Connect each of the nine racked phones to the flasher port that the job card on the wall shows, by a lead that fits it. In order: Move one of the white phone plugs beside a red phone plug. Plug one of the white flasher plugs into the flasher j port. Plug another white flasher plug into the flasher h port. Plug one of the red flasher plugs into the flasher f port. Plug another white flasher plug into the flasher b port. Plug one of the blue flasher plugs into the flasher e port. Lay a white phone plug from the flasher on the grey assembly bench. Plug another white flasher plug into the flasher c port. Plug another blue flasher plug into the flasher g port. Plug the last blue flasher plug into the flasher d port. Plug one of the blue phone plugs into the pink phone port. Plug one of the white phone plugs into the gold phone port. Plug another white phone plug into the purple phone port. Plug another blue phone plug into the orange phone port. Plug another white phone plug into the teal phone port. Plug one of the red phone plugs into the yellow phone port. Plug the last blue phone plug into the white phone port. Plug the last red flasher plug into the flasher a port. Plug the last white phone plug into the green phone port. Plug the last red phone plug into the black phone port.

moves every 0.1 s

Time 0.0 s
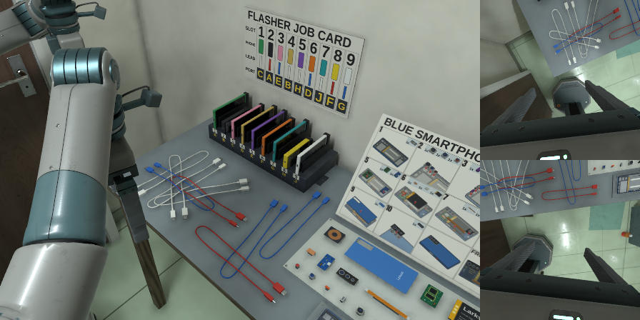C540 R448619361500600500551500414128e445589285 L399614454500600500551500414128e350581514

R498499500 L498499500
B501498501
B503493503
B507485506
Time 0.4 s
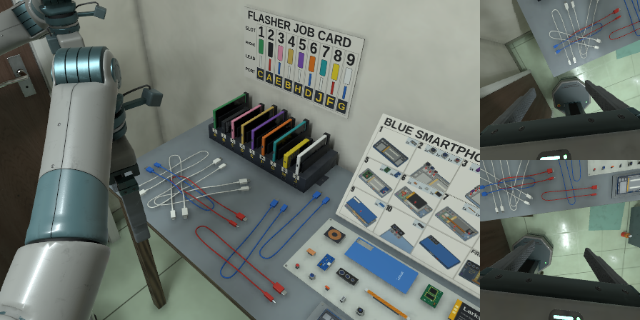C540 R448619361500600500551500414128e447589284 L400614454500600500551500414128e351581514

R501500499 B511478509
L502500498 B514471512
B517464514
B520458517
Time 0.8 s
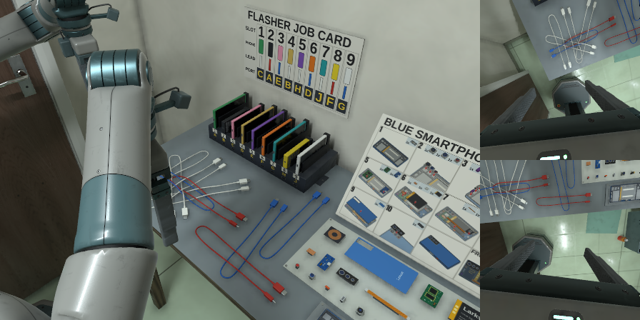C540 R462619358500600500554500416128e460589282 L410614449500600500554500416128e357581508

B523453520
B525448522
B527443523
B529440524
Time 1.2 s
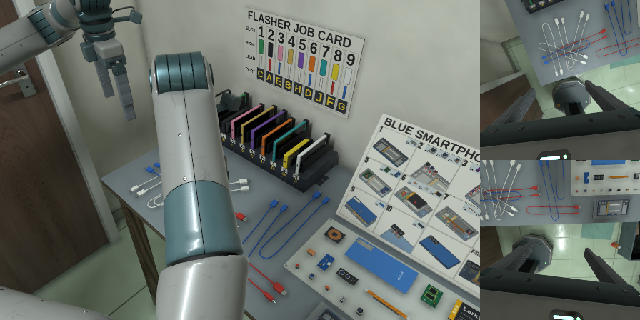C540 R483619355500600500560500420128e486589279 L425614442500600500560500420128e368581498

B531438525
B532436526
B532435527
B532435527
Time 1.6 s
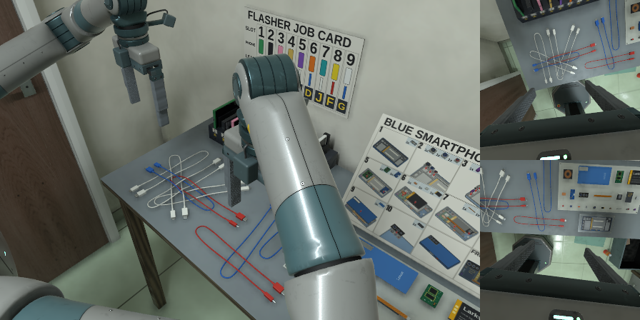C540 R510620353500600500566500425128e518589277 L445614435500600500566500425128e383581486

B531436527
B531437526
B530440525
B528443523
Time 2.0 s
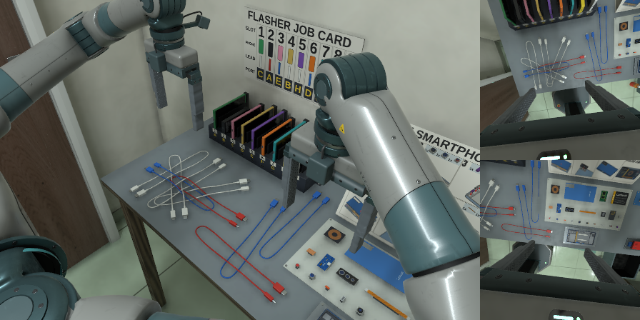C540 R536620352500600500571500430128e549589278 L465614430500600500571500430128e399581476

B525447522
B523452520
B521458517
B518464515
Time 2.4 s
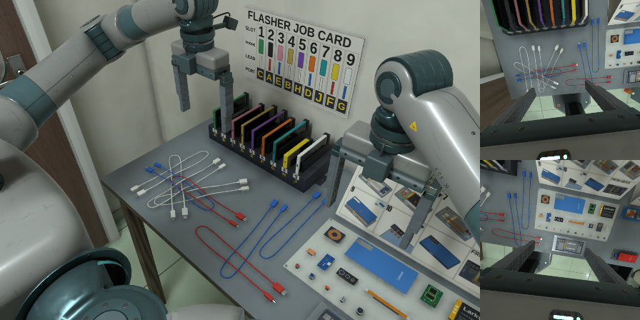C540 R555620354500600500575500434128e574589281 L479614427500600500575500434128e412581470

B514470513
B511477510
B507484506
B504491503
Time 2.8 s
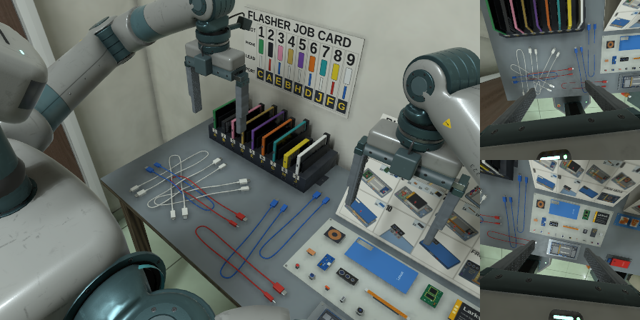C540 R563620355500600500577500436128e586589283 L486614426500600500577500436128e418581466

hold
hold
hold
hold
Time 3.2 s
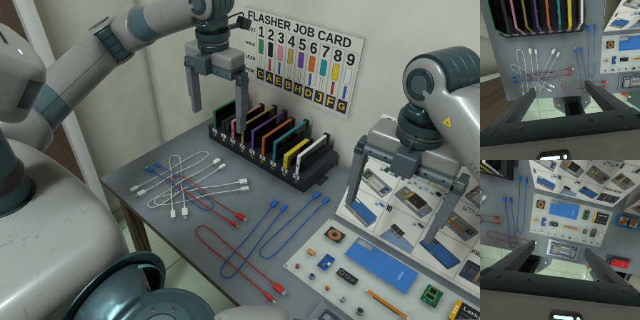C540 R563619355500600500577500436128e587589283 L486614427500600500577500436128e419581466

hold
hold
L498501503501500499500
L497507510503499497500
